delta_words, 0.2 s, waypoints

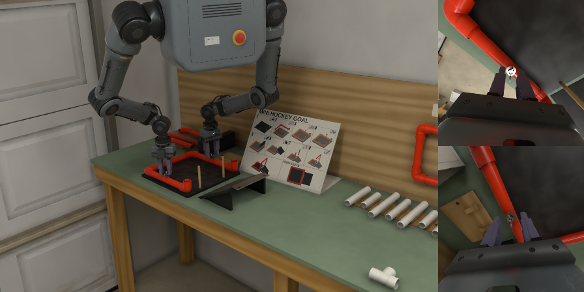R -66 805 2019, 0 100 0, -85 0 -53, 41. L -263 805 1827, 0 100 0, 98 0 -19, 26. Base. Camera 873, -1 36 93, 100 4 0

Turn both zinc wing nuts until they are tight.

R right 1 down 1 away 1 L right 0 tipaway 0 open 15 B500500500
